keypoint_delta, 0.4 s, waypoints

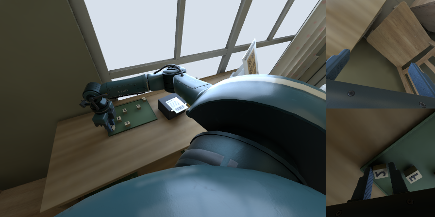R -256 483 358, -1 100 0, 1 0 100, 30. L -507 243 124, 0 100 0, -65 0 -76, 110. Base. Head -50 45. Camera 1293, 0 71 71, 100 0 0

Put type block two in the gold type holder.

R500500501500499528500500468 L500500500 B500500500
